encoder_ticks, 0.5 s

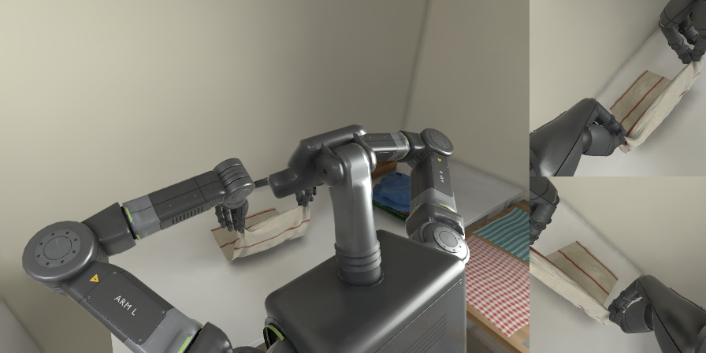R joints 127 55 -80 132 84 -94 76, 438 -175 160, -5 0 -100, 100 2 -5, 0, tips 16 42 124, 23 53 126, 7 50 126, -13 47 122, -28 49 109. L joints 131 31 -86 120 83 -83 73, 454 27 160, -4 2 -100, -95 32 5, 0, tips 13 -44 124, 21 -50 126, 5 -51 127, -12 -47 122, -28 -49 109. Torso joints 115. Base. Camera -106 288 675, 73 -45 -51, -55 -84 -5
3494,2671,1143,3551,3004,974,2908,0,16,42,124,23,53,126,7,50,126,-13,47,122,-28,49,109,3534,2398,1065,3418,2997,1108,2883,0,13,-44,124,21,-50,126,5,-51,127,-12,-47,122,-28,-49,109,115,0,0,2048

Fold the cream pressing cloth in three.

3466,2683,1136,3602,3028,973,2951,0,20,78,104,19,29,115,5,39,120,-12,47,122,-28,49,109,3510,2392,1055,3464,3012,1098,2927,0,20,-78,105,19,-27,114,5,-39,119,-12,-47,122,-28,-49,109,115,0,0,2048
